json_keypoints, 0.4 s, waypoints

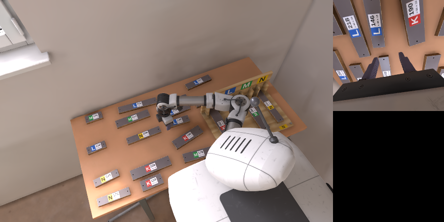R 679 53 96, 0 0 -100, -100 -9 0, 56. Base. Camera 10 256 1322, 51 -16 -84, -37 -93 -5
{"arm": {"points": [678.8, 53.0, 215.6, 716.5, 56.4, 95.5, 640.5, 49.2, 95.7]}, "base": [0.0, 0.0, 0.000]}

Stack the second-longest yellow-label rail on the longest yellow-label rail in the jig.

{"arm": {"points": [701.8, 192.8, 182.1, 739.8, 193.3, 62.0, 663.5, 193.0, 62.2]}}
